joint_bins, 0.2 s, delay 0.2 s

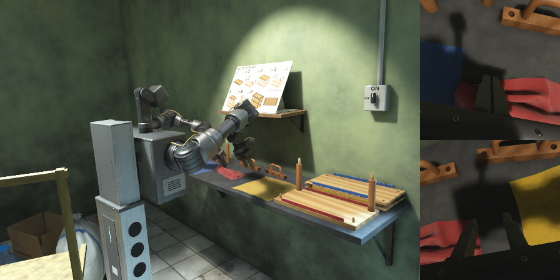R joints 114 5 -122 86 -62 -1 1, 654 -96 871, 44 -8 -89, -18 -98 0, 41. L joints 106 17 -120 85 -49 -7 -34, 697 134 832, 49 -11 -86, -23 -97 0, 2. Torso joints 590. Base. Camera -683 -1139 1368, 69 70 -19, 70 -71 -6

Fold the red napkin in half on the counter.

120 116 127 107 128 136 122 95 128 128 128 128 128 128 128 0 128 128 128 128
